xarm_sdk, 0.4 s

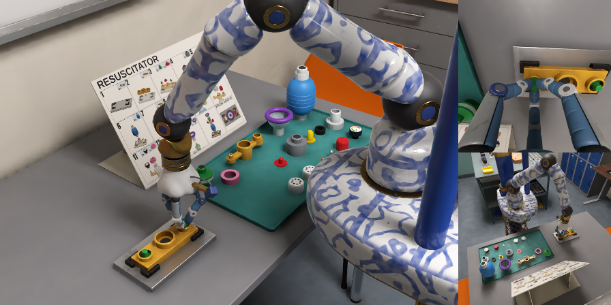R 428 269 58, 0 0 -100, 47 88 0, 6, tips 0 -12 146, 9 5 146, -10 5 146. Base. Camera -248 896 833, 54 -64 -55, -78 -63 -3
arm.set_servo_cartesian([428.1, 268.7, 58.3, 179.8, 0.0, 152.0])
arm.set_gripper_position(38)
arm.move_thumb(0.0, -11.6, 145.5)
arm.move_index(9.2, 4.8, 145.7)
arm.move_middle(-10.2, 5.4, 145.8)
base.move(0.0, 0.0, 0.0)

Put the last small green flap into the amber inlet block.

arm.set_servo_cartesian([428.2, 268.9, 58.3, 179.8, 0.1, 152.0])
arm.set_gripper_position(59)
arm.move_thumb(0.0, -14.3, 145.9)
arm.move_index(10.8, 6.2, 146.1)
arm.move_middle(-11.7, 6.8, 146.1)
base.move(0.0, 0.1, 0.0)
